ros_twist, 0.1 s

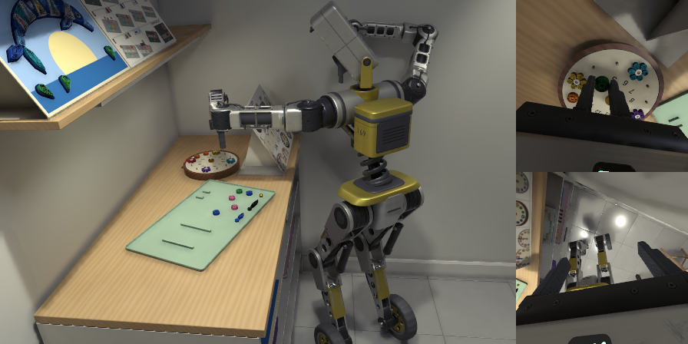R 359 -185 302, 0 0 -100, 0 -100 0, 110. L 491 391 86, -1 0 -100, -98 21 1, 23. Base. Camera -1227 981 823, 82 -36 -44, -43 -90 -7

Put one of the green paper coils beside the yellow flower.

right_twist: {linear: {x: 0.000, y: 0.000, z: 0.000}, angular: {x: 0.00, y: 0.00, z: 0.00}}
right_gripper: {position: 0.110}
left_twist: {linear: {x: 0.043, y: -0.035, z: -0.079}, angular: {x: 0.00, y: 0.00, z: 0.00}}
left_gripper: {position: 0.020}
cmd_vel: {linear: {x: 0.000, y: 0.000}, angular: {z: 0.00}}
